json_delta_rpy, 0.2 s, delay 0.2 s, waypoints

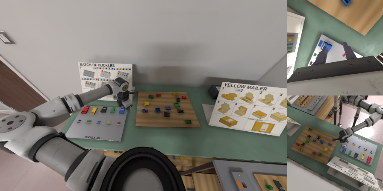R 641 113 71, 0 2 -100, -78 -62 -1, 50. Base. Camera 250 -1 624, 69 -1 -73, -2 -100 0

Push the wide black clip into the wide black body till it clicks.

{"arm": {"position": {"x": -4.2, "y": -116.4, "z": -0.1}, "rotation": {"roll": -0.5, "pitch": 0.3, "yaw": -21.7}}, "base": {"forward": -0.6, "left": 0.4, "turn_left": 0.0}}
